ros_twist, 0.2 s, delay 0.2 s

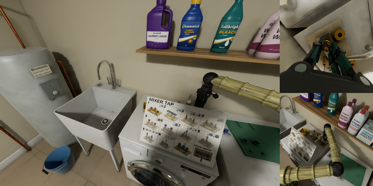R 679 -545 960, 0 -1 -100, -31 95 0, 25. Base. Camera 138 -11 1476, 83 -9 -56, -11 -99 0

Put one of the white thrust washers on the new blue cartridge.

twist: {linear: {x: 0.003, y: 0.000, z: -0.025}, angular: {x: 0.00, y: 0.00, z: 0.00}}
gripper: {position: 0.015}
cmd_vel: {linear: {x: 0.000, y: 0.000}, angular: {z: 0.00}}
